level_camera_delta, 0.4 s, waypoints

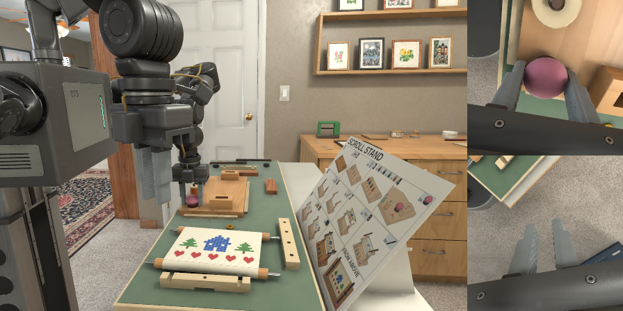R -110 136 336, -1 100 0, 82 0 -57, 18. L -138 343 772, 0 100 0, 100 0 -8, 44. Base. Camera 399, 0 24 97, 100 1 0

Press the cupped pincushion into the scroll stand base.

R500500501 L500511501500500500490 B500500500
